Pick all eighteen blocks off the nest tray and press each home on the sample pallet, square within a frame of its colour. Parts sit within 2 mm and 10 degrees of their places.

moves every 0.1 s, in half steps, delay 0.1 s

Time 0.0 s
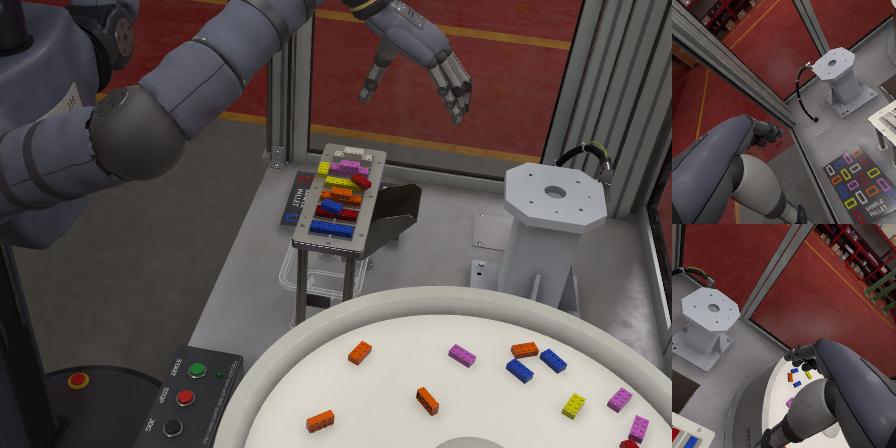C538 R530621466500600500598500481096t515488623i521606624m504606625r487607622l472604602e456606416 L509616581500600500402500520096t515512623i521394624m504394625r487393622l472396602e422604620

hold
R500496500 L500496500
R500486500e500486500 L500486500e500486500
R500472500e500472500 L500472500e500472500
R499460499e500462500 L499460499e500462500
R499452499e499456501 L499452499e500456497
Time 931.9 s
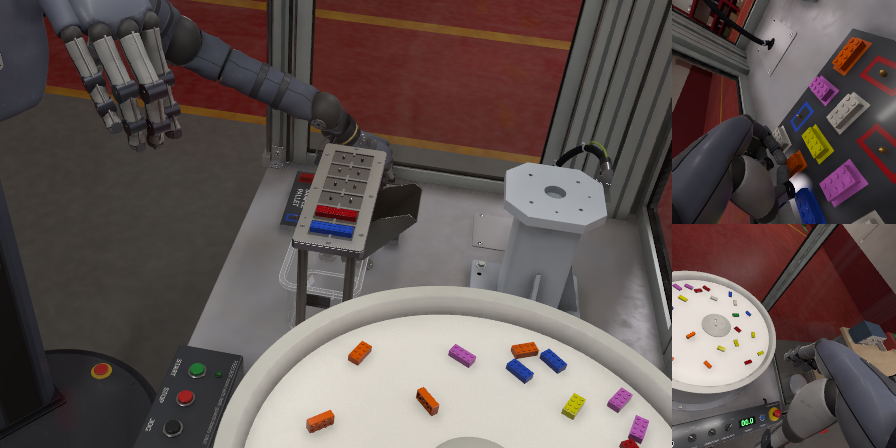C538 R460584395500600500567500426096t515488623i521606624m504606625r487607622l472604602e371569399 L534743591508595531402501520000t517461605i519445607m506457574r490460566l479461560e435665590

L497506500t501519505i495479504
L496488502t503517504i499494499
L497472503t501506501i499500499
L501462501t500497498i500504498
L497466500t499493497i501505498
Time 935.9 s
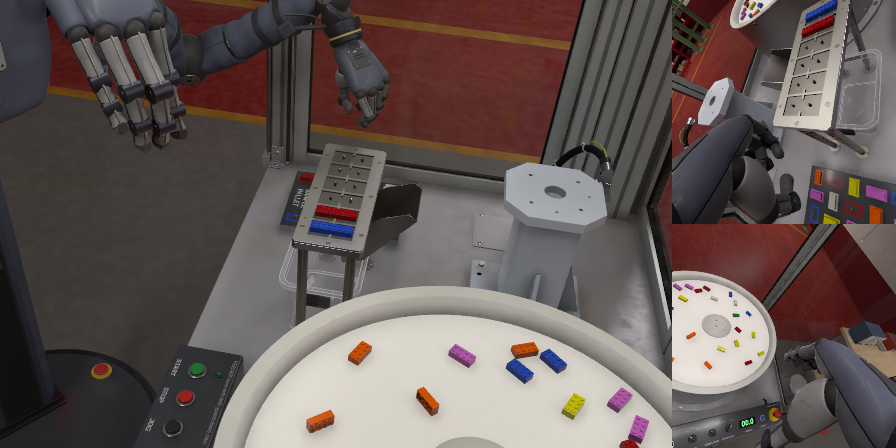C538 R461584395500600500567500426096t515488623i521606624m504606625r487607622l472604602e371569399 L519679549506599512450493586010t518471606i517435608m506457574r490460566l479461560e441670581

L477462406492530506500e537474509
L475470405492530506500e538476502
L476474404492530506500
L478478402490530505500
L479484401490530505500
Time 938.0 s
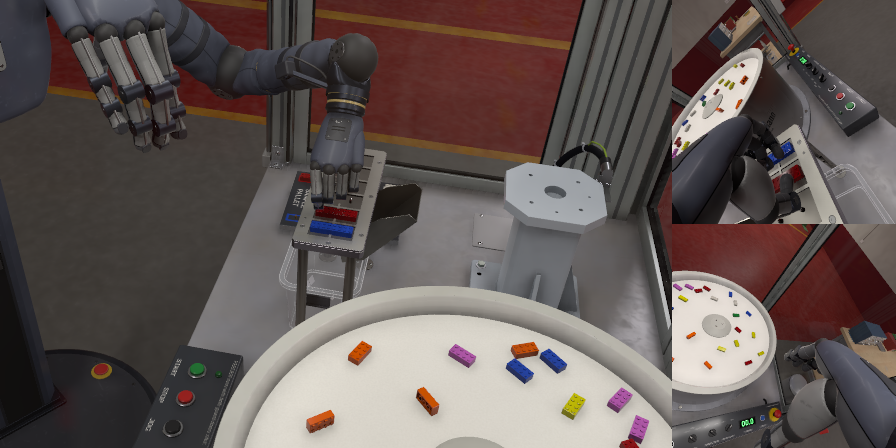C538 R461584395500600500567500426096t515488623i521606624m504606625r487607622l472604602e371569399 L505681489498600492519508598010t518471606i517435608m506457574r490460566l479461560e462667565

L500524500
L500518500
L500510500
hold
L500508500t500500501
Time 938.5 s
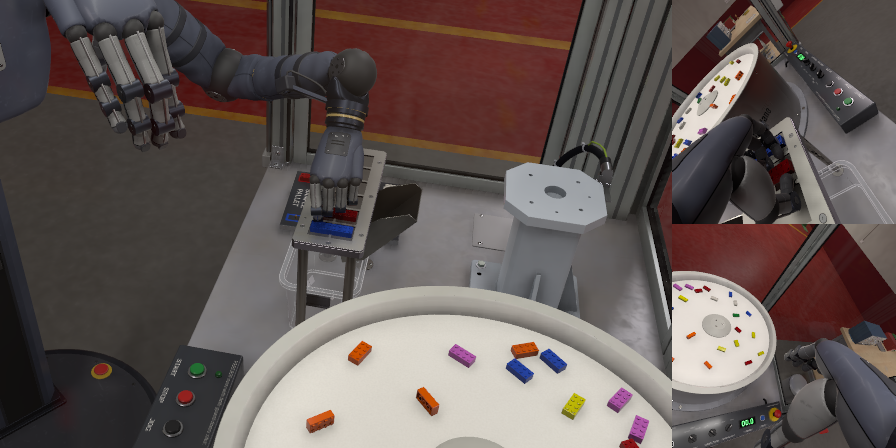C538 R460584395500600500567500426096t515488623i521606624m504606625r487607622l472604602e371569399 L505686489499600492518509598010t518471606i517435608m506457574r490460566l479461560e460669565

hold
Lt500497500i501504500
Lt500495500
Li501505501
Li500504501
Lt499503500i500504501
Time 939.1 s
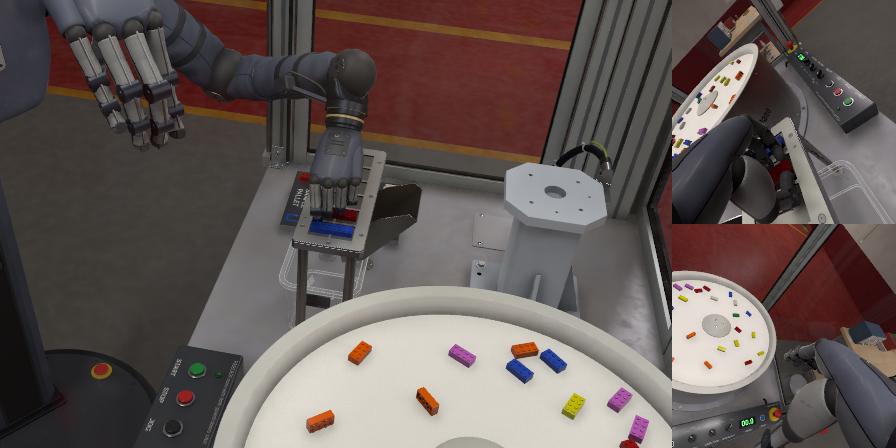C538 R460584395500600500567500426096t515488623i521606624m504606625r487607622l472604602e371569399 L505686489499600491518509598005t518468607i518439607m506457574r490460566l479461560e460669565

Lt500495496i501507496m500500499r500500499l500500499
Lt501486492i503513491m500500497r500500497l500500497
Lt502479488i504518487m500500497
Lm500500497r500500497l501500497
Lm500500497r500500497l501499498
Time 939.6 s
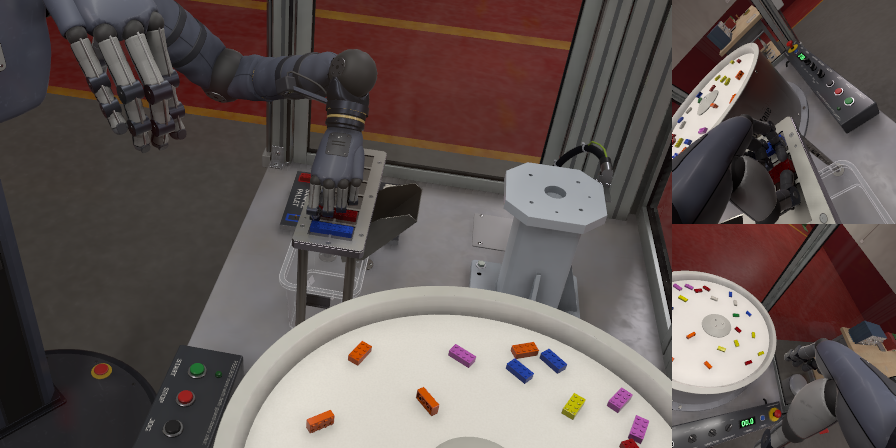C538 R461584395500600500567500426096t515488623i521606624m504606625r487607622l472604602e371569399 L505686489498600491518509598003t519467606i522441608m506457572r490460563l479461557e460669565

Lm500500497r500500497l501499498
Lm500500497r500500497l500500498
hold
Lm500500497r500499497l500500498
hold
Lm500500497l500499498
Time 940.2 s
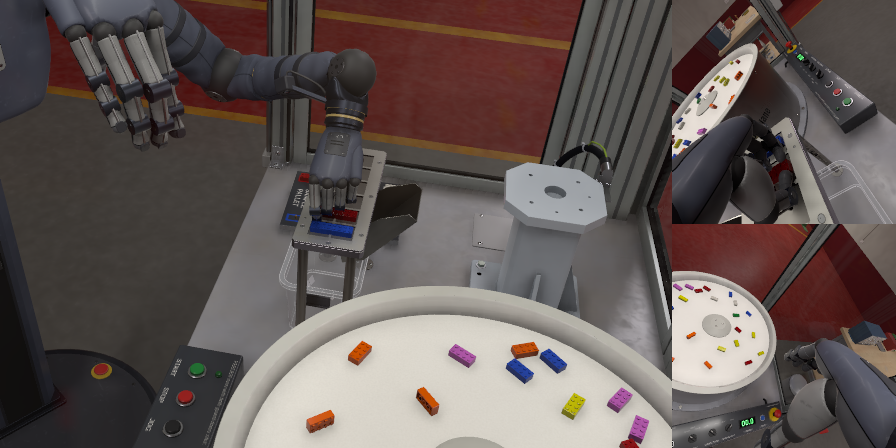C538 R460584395500600500567500426096t515488623i521606624m504606625r487607622l472604602e371569399 L505686489498600492519508598003t517467606i519441608m507457567r491460559l479460553e460669565

hold
Lm500499498r499499499l500499499
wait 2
Lt504481488i504519486m500499500r500498499
L501504499
hold
L501502499
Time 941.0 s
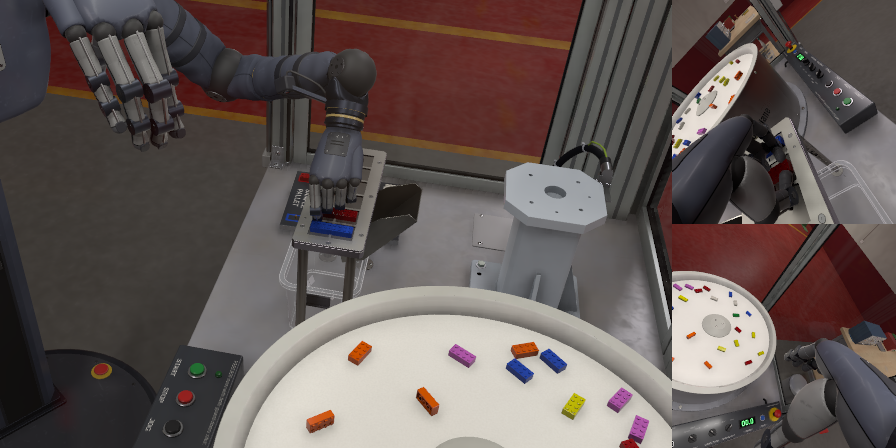C538 R460584395500600500567500426096t515488623i521606624m504606625r487607622l472604602e371569399 L505686489498600492519508598004t518467606i518441608m506455563r490457556l478459551e460669565

hold
L500500500503500500500
hold
L501498499503500500500
L501498499504498498500
L501496499504498498500
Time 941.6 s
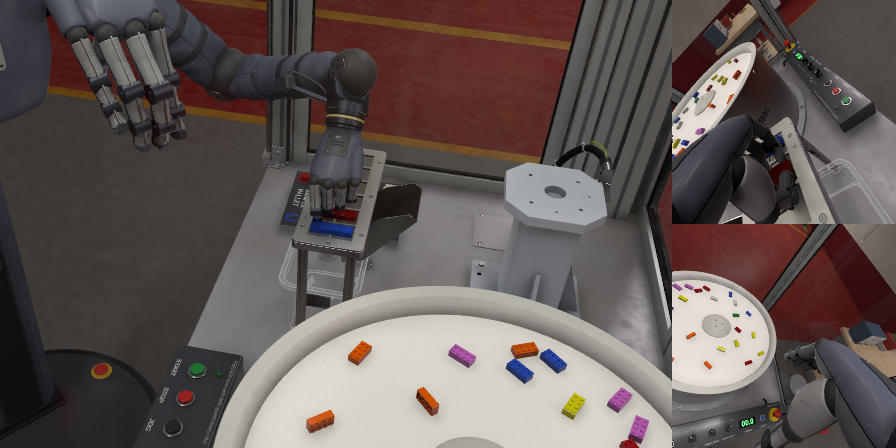C538 R461584395500600500567500426096t515488623i521606624m504606625r487607622l472604602e371569399 L505686489498600494519507598004t518467607i518441608m506455563r490457556l478459551e461668565

L500496500503500500500
L500496500503500500500
L499496499504500498500
L499494499
L499494499503498500500
